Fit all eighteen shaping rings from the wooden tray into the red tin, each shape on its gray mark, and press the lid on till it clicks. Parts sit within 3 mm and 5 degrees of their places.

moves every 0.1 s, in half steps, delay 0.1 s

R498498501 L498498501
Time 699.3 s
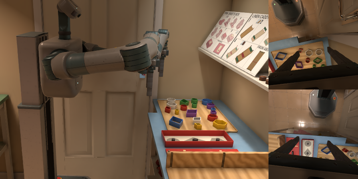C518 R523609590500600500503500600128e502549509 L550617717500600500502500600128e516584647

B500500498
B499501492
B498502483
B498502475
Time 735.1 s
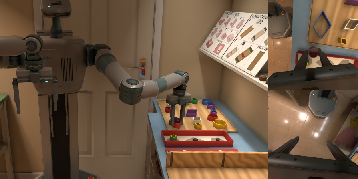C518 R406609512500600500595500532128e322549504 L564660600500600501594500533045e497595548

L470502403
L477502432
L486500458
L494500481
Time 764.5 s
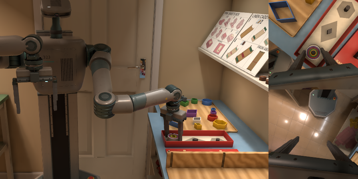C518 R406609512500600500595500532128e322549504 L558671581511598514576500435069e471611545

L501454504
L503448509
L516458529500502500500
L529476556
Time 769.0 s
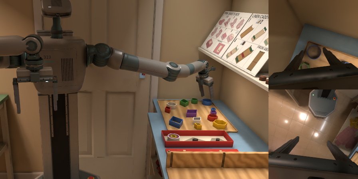C518 R406609512500600500595500532128e321549504 L641662729530594517549500413087e558598661

hold
hold
L498504501
L500512500
L500526500
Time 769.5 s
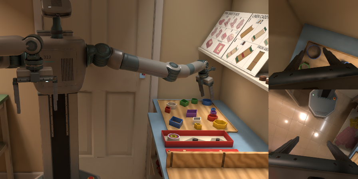C518 R406609512500600500595500532128e321549504 L641662729530594517549500413087e558598660

L498536501
L496536501
L496526501
L498512501
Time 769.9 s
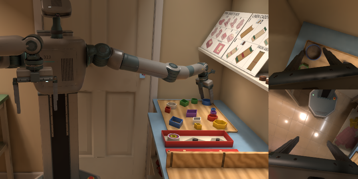C518 R406609512500600500595500532128e321549504 L641668729530594516549499413087e558600661

L498504501
hold
L496498501500500500479
hold
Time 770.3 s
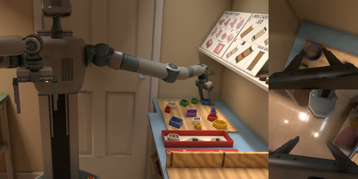C518 R406609512500600500595500532128e321549504 L641670729530594517549500413087e557600662

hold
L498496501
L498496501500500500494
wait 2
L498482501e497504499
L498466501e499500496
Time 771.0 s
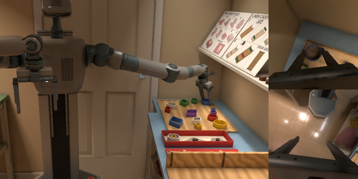C518 R406609512500600500595500532128e321549504 L641670729530594517549500413071e557600662

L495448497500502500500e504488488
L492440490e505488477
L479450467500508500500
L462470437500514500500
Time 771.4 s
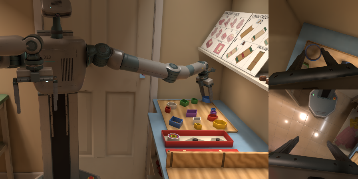C518 R406609512500600500595500532128e321549504 L641663729530594517549500413071e558599660

L448488406500520500500
L436494384500522500500
L431496373500524500505
L428498370498526501504e467550368
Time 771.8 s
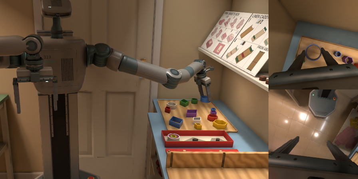C518 R406609512500600500595500532128e321549504 L633659715532594514540500409071e557606642

L426498371499526503500e462548378
L426500371499528503500
L426500371499526503500
L426500371499526503500
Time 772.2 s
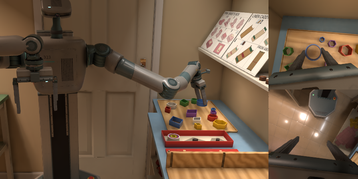C518 R406609512500600500595500532128e321549504 L622659694534594510526500404071e551614620

L426500371499526503500
L424500371499528503500
L424502371499528503500e435510391
L426500371498526501500e433494387
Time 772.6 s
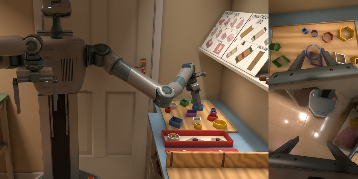C518 R406609512500600500595500532128e321549504 L610659672535594504511501401071e542619601

L424500371499526503500e428492389
L424500371499526503500e425478388
L424500371499526503500e419470390
L424500371499526503500e412472394
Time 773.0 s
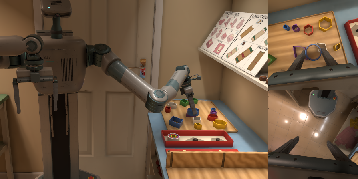C518 R406609512500600500595500532128e322549504 L598659650535594499496500400071e530618582

L424500373501526502500
L424500373500526500500
L426498373498526501500
L426498373498526501500
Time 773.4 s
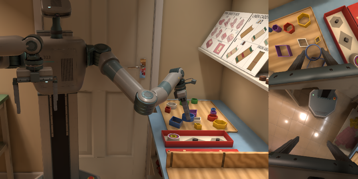C518 R406609512500600500595500532128e322549504 L585659628534594494481501402071e515615566

L424498373499526503500
L424500373499526503500
L425500375498526501500
L428500376500526500500
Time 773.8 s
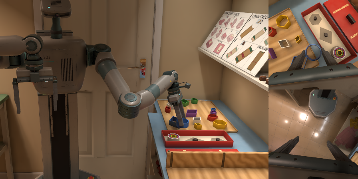C518 R406609512500600500595500532128e322549504 L573659606532594489466500406071e495614554

L433502385500524500500
L441504399500520500500
L457502428498516501500
L473502456
